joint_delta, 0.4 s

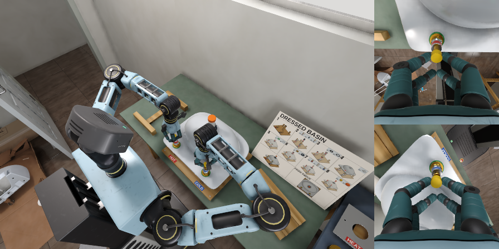R joints 103 43 -95 127 -80 88 120, 353 -105 220, 0 0 -100, -80 60 0, 16, tips 19 -16 131, 19 16 131, -19 8 129, -19 -7 129. L joints 108 42 -100 125 -70 85 -9, 327 101 218, -14 0 -99, -1 -100 0, 16, tips 19 16 131, 19 -16 131, -19 -8 128, -19 7 128. Torso joints 670. Base. Camera 85 -352 1013, 36 47 -81, 73 -68 -7

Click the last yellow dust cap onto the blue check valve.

R489502492506485494476485t500508498i500487495m500496498r500504498 L482495500500478510385485t500473484i500539473m500529480r500471479 B500500500
